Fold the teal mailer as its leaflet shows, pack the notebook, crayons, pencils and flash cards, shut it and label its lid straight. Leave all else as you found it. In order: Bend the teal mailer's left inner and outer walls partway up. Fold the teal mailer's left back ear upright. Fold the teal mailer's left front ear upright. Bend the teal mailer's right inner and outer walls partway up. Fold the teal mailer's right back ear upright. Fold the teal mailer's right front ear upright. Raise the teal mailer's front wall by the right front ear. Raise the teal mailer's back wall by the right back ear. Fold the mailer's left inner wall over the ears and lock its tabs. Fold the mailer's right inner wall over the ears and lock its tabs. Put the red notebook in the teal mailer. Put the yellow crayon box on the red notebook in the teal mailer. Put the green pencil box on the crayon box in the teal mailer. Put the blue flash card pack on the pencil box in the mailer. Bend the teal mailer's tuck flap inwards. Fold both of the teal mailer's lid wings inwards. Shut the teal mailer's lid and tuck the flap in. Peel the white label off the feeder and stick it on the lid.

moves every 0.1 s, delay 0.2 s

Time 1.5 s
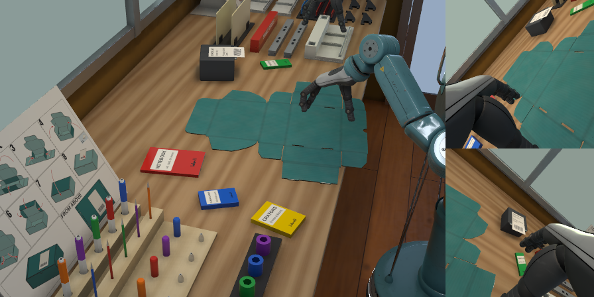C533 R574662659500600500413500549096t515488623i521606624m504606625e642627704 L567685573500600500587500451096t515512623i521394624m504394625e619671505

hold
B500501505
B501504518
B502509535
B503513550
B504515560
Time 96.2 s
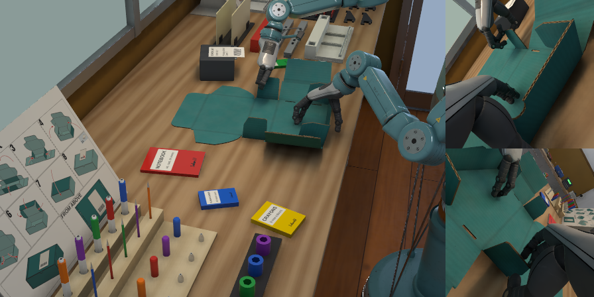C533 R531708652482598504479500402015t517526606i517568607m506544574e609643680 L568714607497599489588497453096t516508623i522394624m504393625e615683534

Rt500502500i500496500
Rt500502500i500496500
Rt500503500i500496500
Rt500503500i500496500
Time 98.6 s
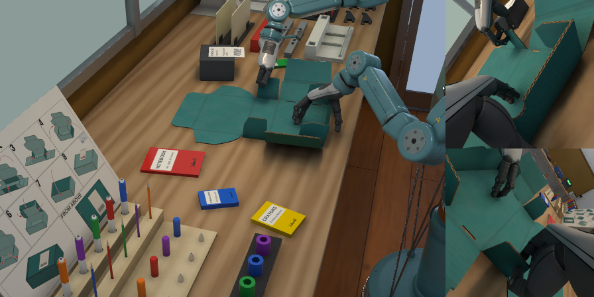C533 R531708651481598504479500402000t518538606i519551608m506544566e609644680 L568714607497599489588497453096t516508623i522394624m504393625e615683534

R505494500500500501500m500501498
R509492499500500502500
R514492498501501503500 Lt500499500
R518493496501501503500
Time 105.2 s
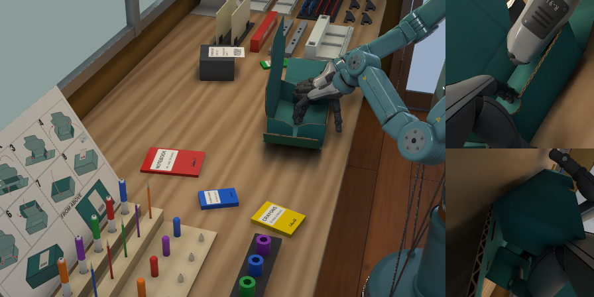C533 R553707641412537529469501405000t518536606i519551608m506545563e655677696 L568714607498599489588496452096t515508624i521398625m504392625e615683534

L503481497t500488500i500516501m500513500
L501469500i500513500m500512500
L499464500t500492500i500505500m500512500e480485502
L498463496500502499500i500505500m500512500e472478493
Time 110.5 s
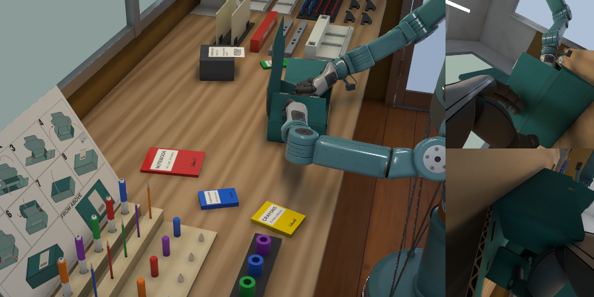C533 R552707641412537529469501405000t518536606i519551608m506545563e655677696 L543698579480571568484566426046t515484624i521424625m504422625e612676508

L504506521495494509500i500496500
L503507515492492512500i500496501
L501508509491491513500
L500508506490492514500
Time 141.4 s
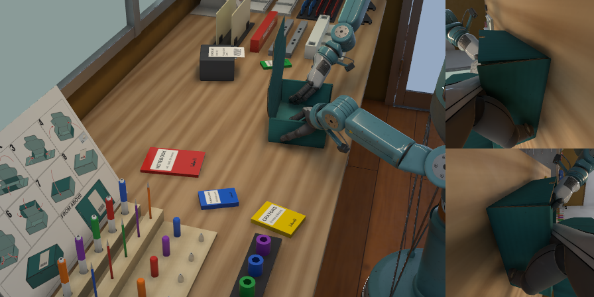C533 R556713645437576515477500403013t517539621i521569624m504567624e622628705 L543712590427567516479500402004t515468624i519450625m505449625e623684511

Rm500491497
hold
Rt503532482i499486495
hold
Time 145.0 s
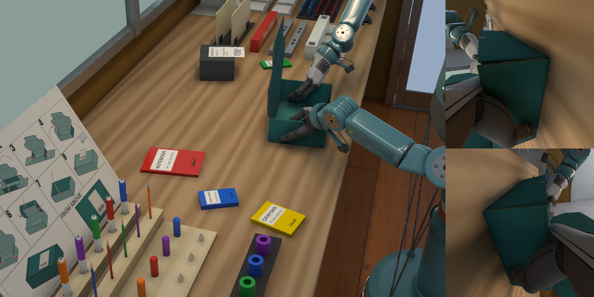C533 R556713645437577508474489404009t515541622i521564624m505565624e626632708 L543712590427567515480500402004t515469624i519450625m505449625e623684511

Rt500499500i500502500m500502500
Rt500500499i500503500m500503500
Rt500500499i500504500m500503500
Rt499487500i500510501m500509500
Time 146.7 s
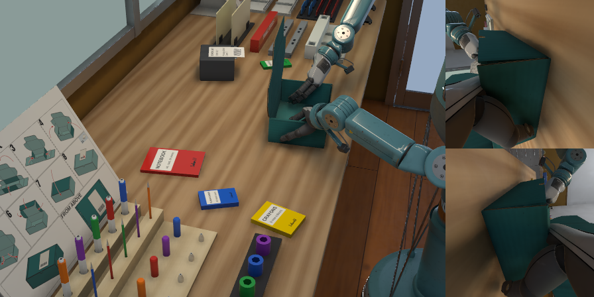C533 R556712644435575505477487404039t515520624i521574625m504574625e628635709 L543712590427567515479500402004t515468624i519450625m505449625e623684511

R499503500506499497500
R499504499509499496500
R498503499509500497500
R498502500
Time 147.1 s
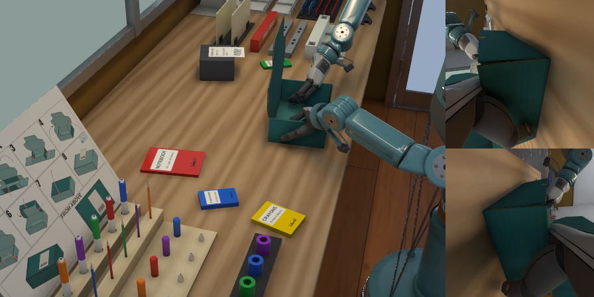C533 R556713644437577509478493403039t515520624i521574625m504574625e625631707 L543712590427567515479500402004t515469624i519450625m505449625e623684511

hold
hold
Rt500503500i500498500m500497500
Rt500505500i500495500m500495500
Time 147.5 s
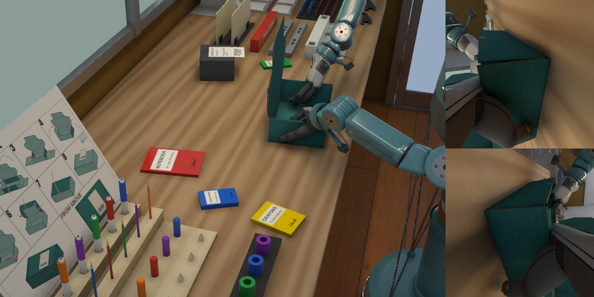C533 R556713644439578514478500403039t515520624i521574625m504574625e620625703 L543712590427567515479500402004t515469624i519450625m505449625e623684511

Rm500495500
Rt500504500i500495500m500495500
Rt500504500i500495500m500495500
Rt500504500i501495500m500495500
Rt500504500i501495500m500495500
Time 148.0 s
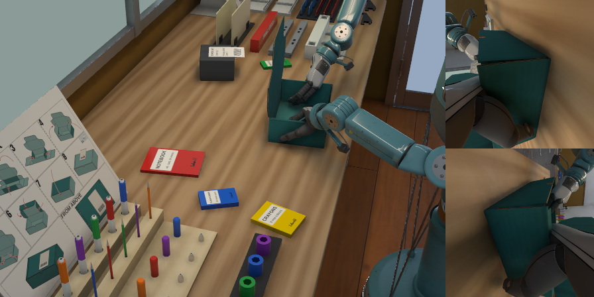C533 R556713644439578514478500403030t515525624i521570625m505569625e619625703 L543712590427567515479500402004t515469624i519450625m505449625e623684511

Rt500505500i500495500m500495500
Ri500495500m500495500
Rt500504500i500494500m500494500
Rt500505500i500494500m500500499
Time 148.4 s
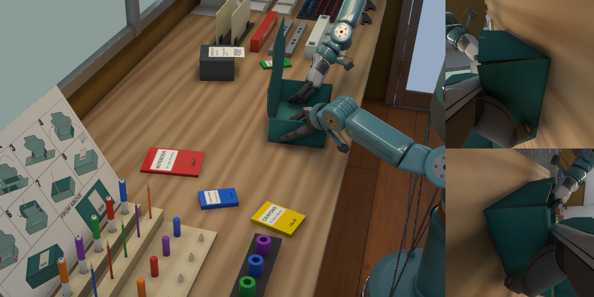C533 R556713644438578514478500403019t515529624i521565626m505562626e620625703 L543712590427567515479500402004t515468624i519450625m505449625e623684511

Rt500505500i500499500
Rt500501500i500497499m500498499
Rt501514495i499487496m500492498
Rt503528487i499477490m500486495
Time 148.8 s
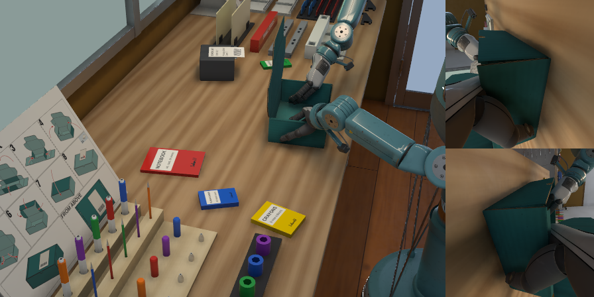C533 R556713644438578514478499403013t515534625i521562626m504562625e620625703 L543712590427567515479500402004t515469624i519450625m505449625e623684511

Rt505538479i499471486m500484493
Rt505534482i499477489m500488494
Rt505534481i498478489m501489494
Rt504529486i500482492m501491496
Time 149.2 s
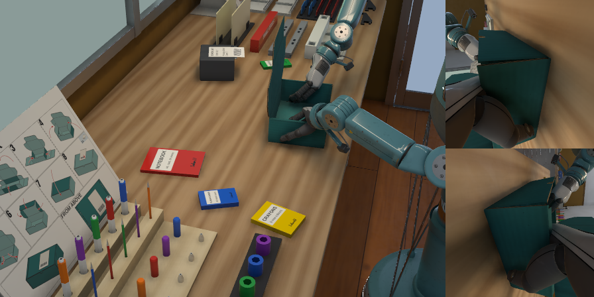C533 R556713644439578514477500403003t515538623i521555624m504556624e620625703 L543712590427567515479500402004t515469624i519450625m505449625e623684511

Rt504525488i500484493m501492496
Rt502527487i497483492m500491496
Rt501532483i495482491m501490495
Rt503535481i497478489m501489495
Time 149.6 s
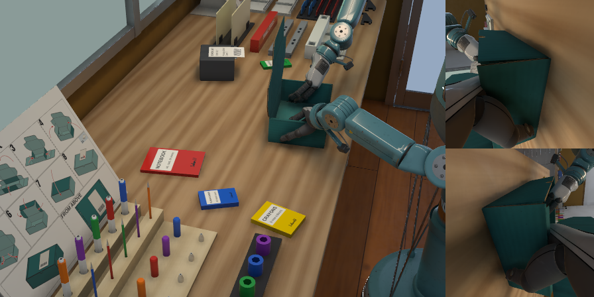C533 R556713644438577514477500403003t517537624i524555624m504556624e619624703 L543712590427567516479500402004t515468624i519450625m505449625e623684511

Rt505536479i500477488m501488494
R498501500500500500500t505534482i502479490m500489495
Rt504530485i500481491m500490495
Rt504531484
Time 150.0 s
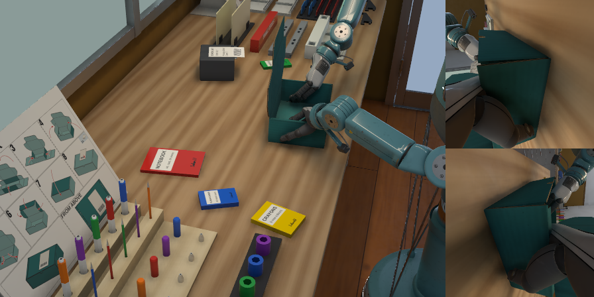C533 R556713644439578514477500403003t515538623i520556624m504556624e619624703 L543712590427567516479500402004t515468624i519450625m505449625e623684511

Rt504534481i498478489m501488494
Rt502536479
hold
Ri498477488m502488494
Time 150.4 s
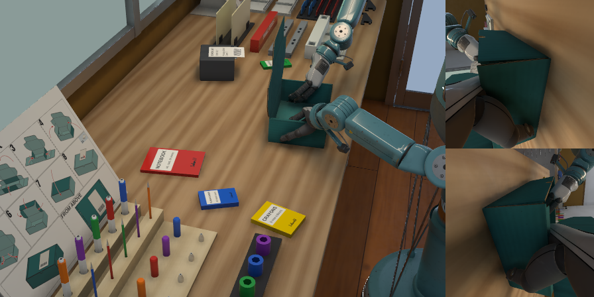C533 R556713644439578514477500403003t517538623i522555624m503556624e619624703 L543712590427567516479500402004t515468624i519450625m505449625e623684511

hold
hold
hold
hold
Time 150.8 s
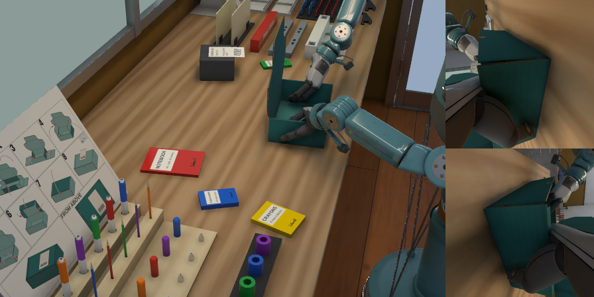C533 R556713644439578514477500403003t516538623i521555624m504556624e619624703 L543712590427567516479500402004t515468624i519450625m505449625e623684511

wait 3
R500504499501500501500
R500506499501500503500
R501510500501499506500
R502513500502499507500
R503514500502499506500t505536480i498477488
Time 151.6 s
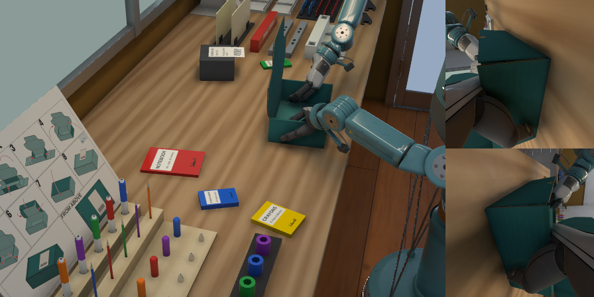C533 R556713644437576515477500403003t516538623i521555624m504556624e620625703 L543712590427567516479500402004t515468624i519450625m505449625e622684511

hold
hold
Rt503528487i499482491m500491495 Lt501484495i500509496m500504497
Rt501510497i500494498m500497499 Lt500495499i500503499m500502499
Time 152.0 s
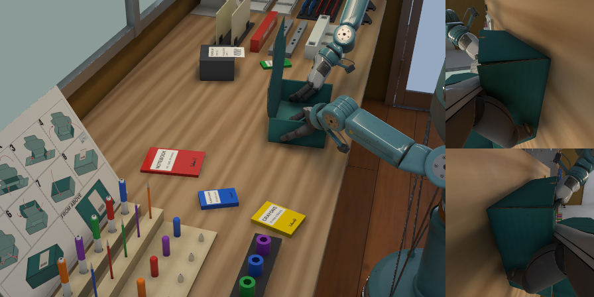C533 R556713644435575516476500403003t516537623i521555624m504556625e620626703 L543712590427567516479500402004t515468624i519450625m505449625e622684511

Rt500499500i501500500m500501500 Lt500501500i500499500m500499500
Rt501499500i503501500 Lt500501500i500499500m500499500
Rt501499500i501502500m500502500 Lt500501500i500498500m500498500
Rt501499499i501504500m500503500 Lt500502500i500498500m500497500
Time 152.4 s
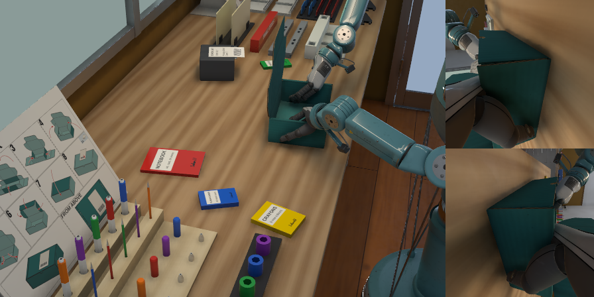C533 R556714644435575516477500403006t515535624i520555624m504557625e620626703 L543712590427567516479500402007t515470624i520448625m505448625e622684511

Rt500496499i501508501m500506500 Lt500505500i500492500m500493500
Rt500489500i501517501m500511500 Lt501511499i500485500m500485500
Rt500489501i501519502 Lt500508500i501485500m500486500
Rt500493501i501519502m500507501 Lt500503500
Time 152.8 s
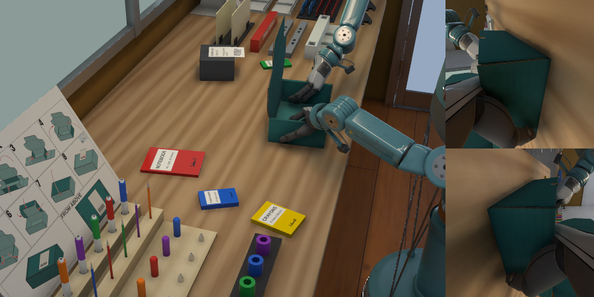C533 R556714644435574515477500403013t515532623i521557623m504561625e620627703 L543712590427567516479500402016t515474624i520444625m505443625e622684511

Rt500498501i501515502 Lt500498501
Ri501513501 Lt500496500m499498500
Rt500501500
Ri501508501
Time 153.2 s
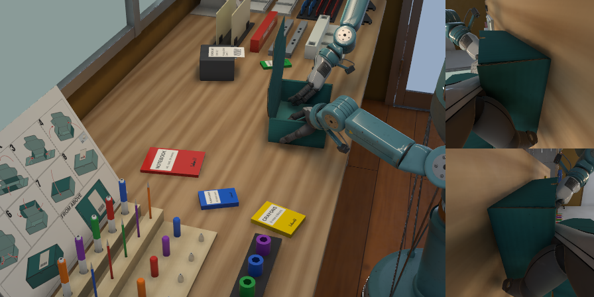C533 R556714644434574515477499403033t515523624i521572625m504570625e620627704 L543712590427567516479500402033t515479624i520431625m505431625e622684511

hold
Ri501504502
R503511502502499504500i501503502 L499510498
R503509502502499505500i502502502 L500508499
R503506501502499506500i502501501 L501506499
R503503501502499507500i502499500 L501504499
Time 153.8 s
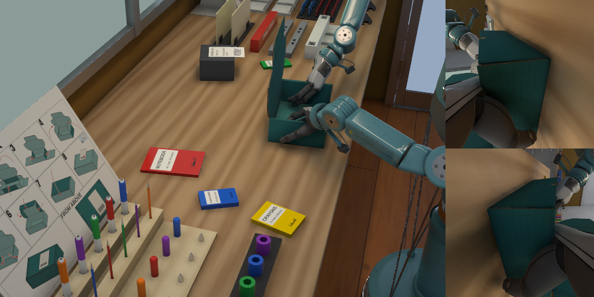C533 R556713644434573516477499403034t515524624i521576626m504570626e620627704 L543712590427567516479500402031t515476624i520431625m504430625e622684511

R504500501502499508500i501498500 L502502499
R504497501502499508500i499495499 L502506499501501503500
R503497500502499507500i499495499 L501511499
R501501500i499496499 L501515499
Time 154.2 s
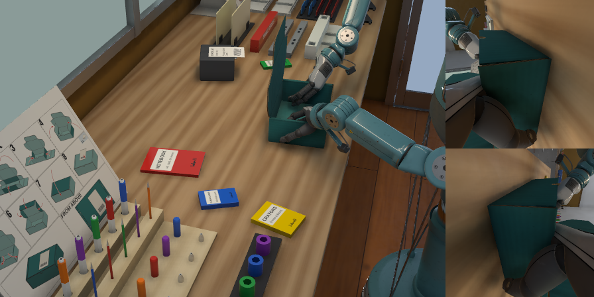C533 R556712644430570517476500403034t515524624i523576627m504570626e621628705 L544712590427566516479500402031t515476624i520431625m504430625e623684511

R500507500 L501518498
R500511500 L501518498
R500514501
R500517501i500499500e505518501
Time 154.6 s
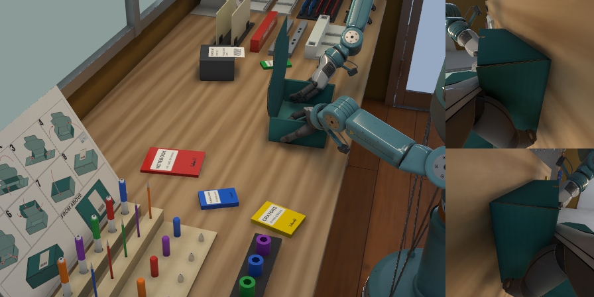C533 R557711644426565518477500403032t515524624i521571626m504570626e622629705 L544712590427567516479501402031t515476624i520431625m504430625e623684511

R500519502e505521500
R500518504e505517501
R500517504e504517500
Re505518501
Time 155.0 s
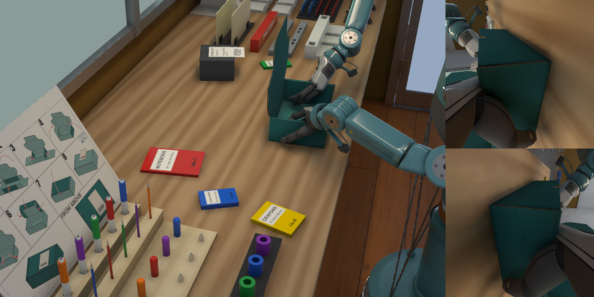C533 R557713643428568517477499403031t515524624i521570625m504570626e622630705 L544713590428568516479501402031t515476624i520431625m504430625e622684511

hold
Rt500497500i500503500m500503500 Lt500504500i501496500m500496500
Rt500492500i500508500m500508500 Lt500508500i501492500m500492500
R499514504 L500514498
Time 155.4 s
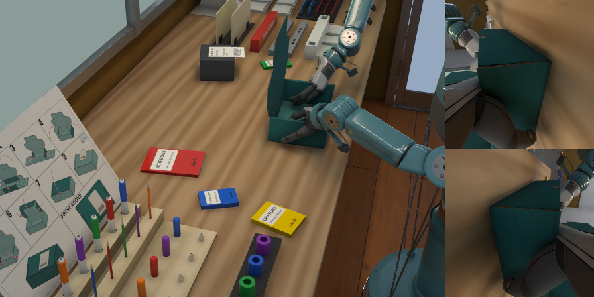C533 R557713643430569517476500403031t515524624i521570625m504570626e622630705 L544713590428568516479501402031t515476624i520431625m504430625e622684511

R499509502501499505500 L499509499501501504500
R499504501501499504500 L499504499500501502500
R500496500499500503500 L500495500500502501500
R502487500496500502500 L500485500501502499500
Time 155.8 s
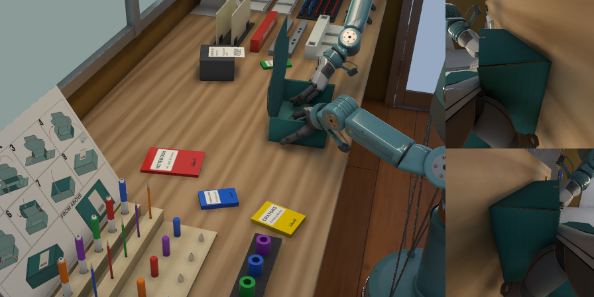C533 R557713643430570517476500403046t515517624i521577626m504577626e622629705 L544713590429569515479500402046t515484624i521423625m504422625e622684511

R505479501493499501500 L502476499501503495500
R507477501489497499500 L506472499500503490500
R507476500486494498500 L508471498500501486500e484489502
R508476500484492496500 L508471497500499483500
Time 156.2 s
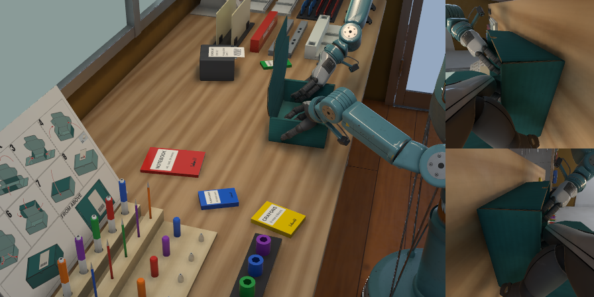C533 R558708643431571513477495403047t515516624i521578625m504578626e624627708 L545707590433572517476501403047t515484624i521423625m504422625e619682510

R509476501485492494500 L509473495499496482500
R509477503488492492500 L508475493498494483500
R509478505491491489500e517503509 L507479492498492484500
R510480506494490486500e510497506 L507481492498490484500
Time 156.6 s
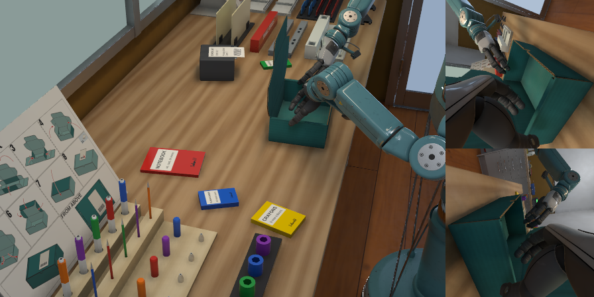C533 R562698643435576490485475404047t515516624i521578625m504578626e637630716 L549695589451586515479505402047t515484624i521423625m504422625e611677511

R510482506496490485500 L506485494498491487500
R509482505497491486500 L504488495498494491500
R507487504497493490500 L502494497499497494500
R505492503498495493500e500501500
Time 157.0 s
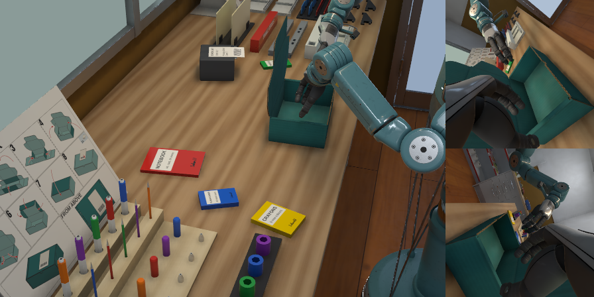C533 R567689644453585475493468406047t515516624i521578625m504578626e642629719 L553687585470595508493506400047t515484624i521423625m504422625e606673512

R503496501 L500500500
L500500500
hold
R500501500
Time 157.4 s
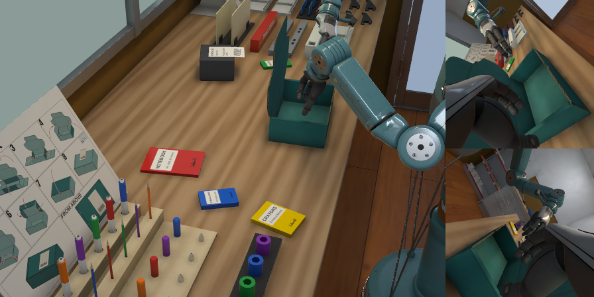C533 R570685646465588469496466406047t515516624i521578625m504578626e642628719 L553685584475597506496505400047t515484624i521423625m504422625e605672512

hold
hold
R500501500
R501502500
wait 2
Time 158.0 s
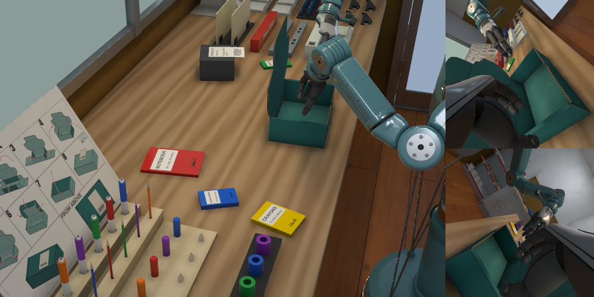C533 R570685646465588469496466406047t515516624i521578625m504578626e642628719 L553685584475597506496505400047t515484624i521423625m504422625e605672512

hold
R499499506500502498500 L495499493501497499500
R497498514501505497500 L490498485502494497500
R495497525501510494500 L482496474503491495500
R494496534501513492500 L474494464504487493500
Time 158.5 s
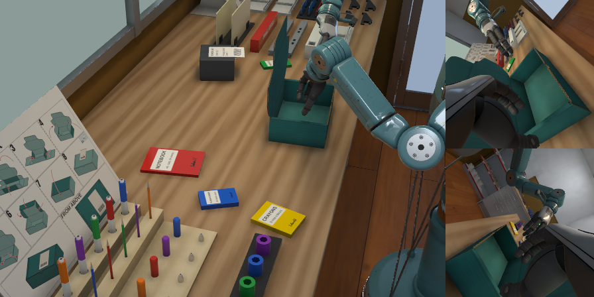C533 R570685647465589470494466406047t515516624i521578625m504578626e642627720 L553685583475597506497506400047t515484624i521423625m504422625e605672512

R492495540501515491500 L470493458504485492500
R490496541501516490500e508488504 L469492455504484492500
R487495536501516489500 L468492455505484492500
R483495530502516490500 L470493457505484492500
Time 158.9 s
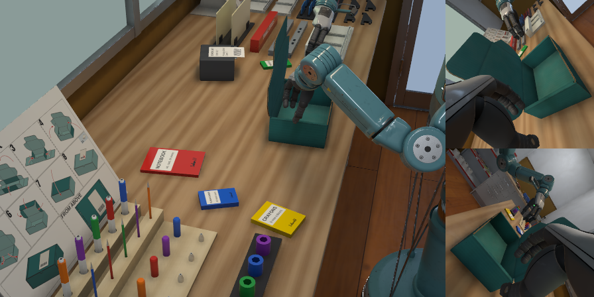C533 R567683660470593477475469409047t515516624i521578625m504578626e647624722 L543683569483598508515511402047t515484624i521423625m504422625e605669506

R479496524502516490500 L475495465503487494500
R476495520502516490500 L482496475502491496500
R476495516502515491500 L491497487501495498500
R479495514502513492500 L497499495
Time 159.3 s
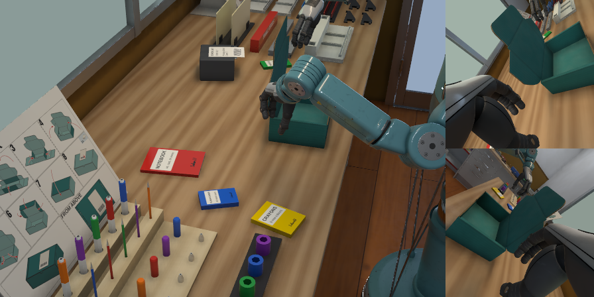C533 R561681674480597484449476417047t515516624i521578625m504578626e645619722 L531680551493599512538514409047t515484624i521423625m504422625e602664502

R485497510501510494500
R491498506501506497500e491492495
L500500501500500500500
hold
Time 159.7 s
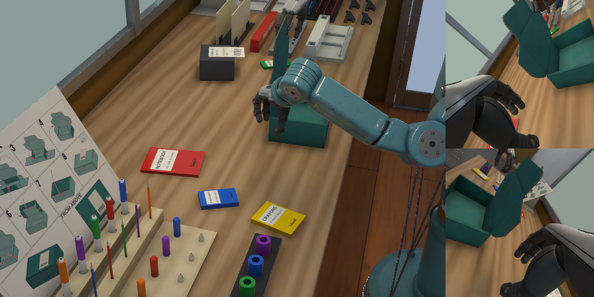C533 R552680680490599489432485428047t515516624i521578625m504578626e639616718 L529679548494599513542514410047t515484624i521423625m504422625e602662501

R500501500500500500500
hold
hold
hold
